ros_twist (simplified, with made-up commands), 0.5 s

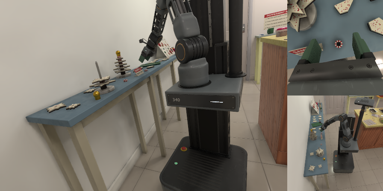R -170 -440 956, 4 -69 -72, -100 -6 0, 75. Base. Camera 752 226 1042, -74 -60 -32, -57 80 -20

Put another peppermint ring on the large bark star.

twist: {linear: {x: -0.003, y: -0.013, z: -0.070}, angular: {x: 0.00, y: 0.00, z: 0.00}}
gripper: {position: 0.042}
cmd_vel: {linear: {x: 0.000, y: 0.000}, angular: {z: 0.000}}
